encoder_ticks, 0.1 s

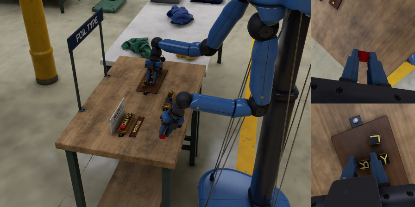R joints 27 19 69 24 -90 -94, 532 -350 38, 16 37 -92, 92 -40 0, 29. L joints 0 -11 113 7 -78 102, 452 188 80, 39 -11 -91, -90 -23 -36, 21. Torso joints 816. Base. Camera 436 1527 1171, 3 -82 -57, -100 -3 -2
2361,2263,2837,2317,1025,974,29,2044,1922,3329,2122,1157,3213,21,816,0,0,2048

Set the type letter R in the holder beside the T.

2361,2263,2833,2317,1029,973,29,2044,1921,3329,2122,1157,3213,0,816,0,0,2048
